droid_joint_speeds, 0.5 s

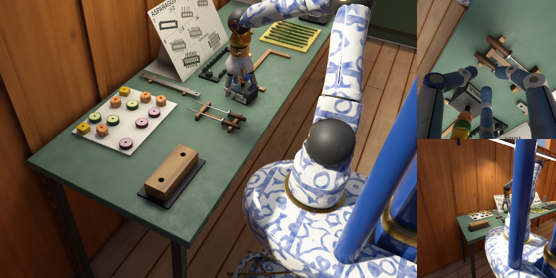R joints -100 -40 -118 106 -42 64 -10, 407 -251 934, -7 -1 -100, 98 17 -7, 30, tips 0 -23 147, 20 11 147, -20 11 147. Torso joints 519. Base. Camera 11 714 1676, 34 -65 -68, -87 -49 3

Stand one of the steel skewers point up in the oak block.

[-0.31, -0.15, -0.18, -0.15, -0.06, -0.03, 0.43, 0.79, 0.000, 0.000, 0.000, 0.000, 0.000, 0.000, 0.000, 0.000, 0.000, 0.000, 0.000, 0.000, 0.000]
